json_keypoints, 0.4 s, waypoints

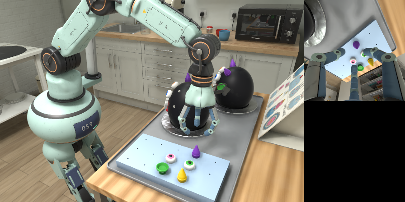R 595 12 137, 0 -7 -100, 42 -91 6, 51, tips 0 -33 147, 29 17 146, -29 17 146. Base. Camera 826 -562 561, -51 72 -47, 83 56 -4
{"arm": {"points": [595.0, 20.4, 256.8, 580.2, 44.3, 134.8, 609.9, -20.1, 139.3], "thumb": [0.0, -33.4, 146.6], "index": [29.2, 16.8, 146.5], "middle": [-29.0, 16.6, 146.4]}, "base": [0.0, 0.0, 0.000]}

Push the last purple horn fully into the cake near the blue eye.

{"arm": {"points": [601.8, 3.5, 223.5, 588.1, 35.5, 103.3, 616.8, -30.0, 103.8], "thumb": [0.0, -33.3, 146.2], "index": [29.1, 16.8, 146.2], "middle": [-29.0, 16.5, 146.1]}}
